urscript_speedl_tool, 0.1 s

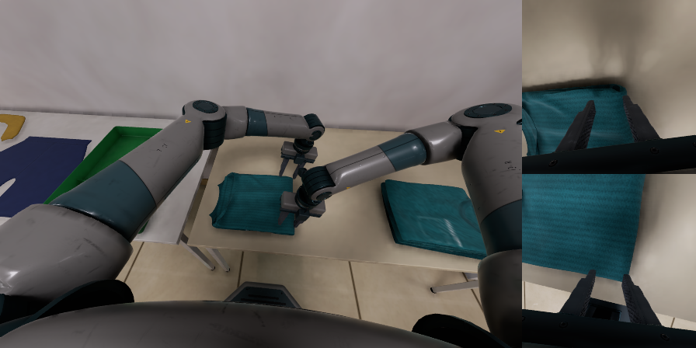R 98 632 266, -18 98 2, 98 18 -9, 49. L 117 633 487, -18 98 1, 98 18 -8, 51. Base. Head 5 52. Camera 711, 0 79 61, 100 0 0

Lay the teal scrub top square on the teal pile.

speedl(in_tool([-0.004, 0.039, 0.009, 0.00, 0.00, 0.00]), a=5) # right
rq_move(158) # right
speedl(in_tool([0.002, 0.041, 0.012, 0.00, 0.00, 0.00]), a=5) # left
rq_move(154) # left
set_base([0.000, 0.000, 0.00])
set_head([0.00, 0.00])
